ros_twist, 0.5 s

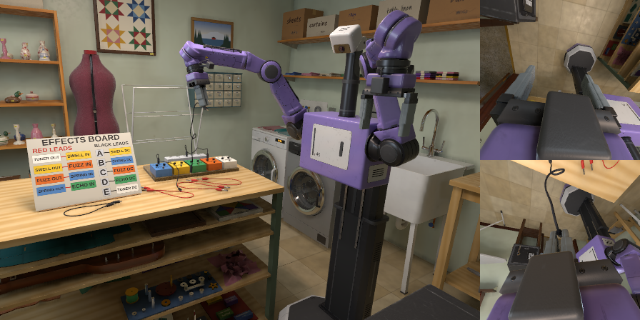R 503 -363 1292, -15 26 -95, -86 -51 0, 11. L 385 394 1303, 0 0 -100, 0 -100 0, 94. Base. Camera 1060 857 1413, -50 -82 -26, -86 51 3

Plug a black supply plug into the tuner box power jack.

right_twist: {linear: {x: 0.000, y: 0.000, z: 0.001}, angular: {x: 0.00, y: 0.00, z: 0.00}}
right_gripper: {position: 0.000}
left_twist: {linear: {x: 0.000, y: 0.000, z: 0.000}, angular: {x: 0.00, y: 0.00, z: 0.00}}
left_gripper: {position: 0.094}
cmd_vel: {linear: {x: -0.181, y: 0.000}, angular: {z: -0.001}}
